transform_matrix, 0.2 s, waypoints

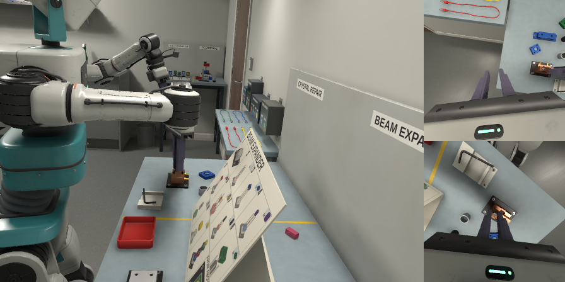R 423 58 68, 0 0 -100, -21 98 0, 16. L 437 329 213, 31 2 -95, 5 -100 0, 28. Base. Camera 208 -932 497, 30 90 -31, 95 -30 6
right matrix: -0.977 -0.213 0.003 0.423 -0.212 0.977 0.003 0.058 -0.004 0.002 -1.000 0.068; gripper: 0.016
left matrix: 0.949 0.048 0.312 0.437 0.045 -0.999 0.018 0.329 0.312 -0.003 -0.950 0.213; gripper: 0.028
base: 0.000 0.000 0.000

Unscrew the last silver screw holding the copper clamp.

right matrix: -0.957 0.289 0.004 0.423 0.289 0.957 0.001 0.059 -0.004 0.002 -1.000 0.067
